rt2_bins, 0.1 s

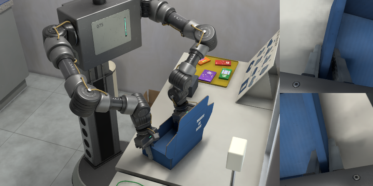R 538 -120 22, 28 5 -96, 18 -98 0, 9. L 527 117 23, 28 5 -96, 18 -98 0, 20. Base. Camera 1460 -878 1252, -64 49 -59, 63 77 -4

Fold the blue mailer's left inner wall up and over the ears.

0 128 128 128 128 128 128 254 128 128 128 128 128 128 255 128 128 128
